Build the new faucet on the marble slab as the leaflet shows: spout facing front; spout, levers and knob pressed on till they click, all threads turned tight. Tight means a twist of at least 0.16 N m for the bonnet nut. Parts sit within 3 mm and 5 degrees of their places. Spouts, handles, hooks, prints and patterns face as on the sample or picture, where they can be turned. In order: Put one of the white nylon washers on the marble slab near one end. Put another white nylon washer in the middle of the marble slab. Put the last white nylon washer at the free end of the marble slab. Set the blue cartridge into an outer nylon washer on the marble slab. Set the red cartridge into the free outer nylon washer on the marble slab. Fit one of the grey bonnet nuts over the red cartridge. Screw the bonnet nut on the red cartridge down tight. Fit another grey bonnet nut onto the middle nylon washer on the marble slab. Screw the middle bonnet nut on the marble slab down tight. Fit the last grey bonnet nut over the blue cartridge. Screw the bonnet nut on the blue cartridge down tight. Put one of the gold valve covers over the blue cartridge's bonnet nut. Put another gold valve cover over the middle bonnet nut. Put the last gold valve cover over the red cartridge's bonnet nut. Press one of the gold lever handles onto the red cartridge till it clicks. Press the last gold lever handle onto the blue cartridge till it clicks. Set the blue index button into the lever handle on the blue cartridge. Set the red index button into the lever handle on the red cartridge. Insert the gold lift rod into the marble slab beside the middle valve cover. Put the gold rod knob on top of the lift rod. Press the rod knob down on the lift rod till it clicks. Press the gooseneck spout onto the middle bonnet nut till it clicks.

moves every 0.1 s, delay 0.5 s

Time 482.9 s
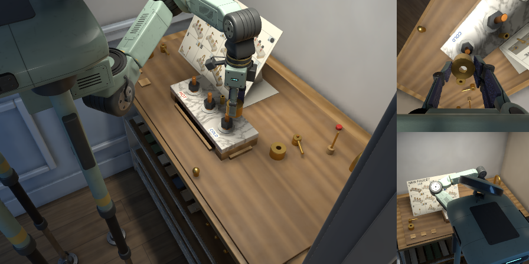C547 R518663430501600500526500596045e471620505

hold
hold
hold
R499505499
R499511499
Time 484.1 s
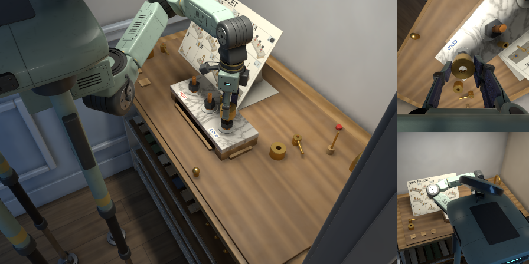C547 R516670433500600500527500596045e469624508

hold
hold
R500500500500500500517
hold
hold
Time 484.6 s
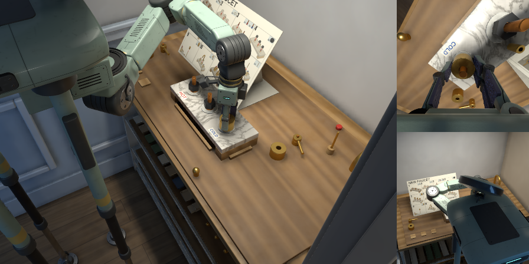C547 R516682433500600500527500596045e470629510

hold
hold
hold
hold
hold
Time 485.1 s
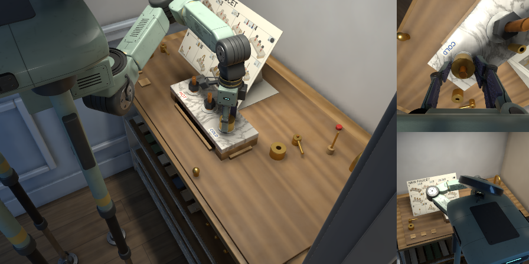C547 R516682433500600500526500596056e470630510

R500495500
R500489500
R500482500e497489498
R501478500500500500504
R509481497
R519490493500501500500
R532498489
R542504485
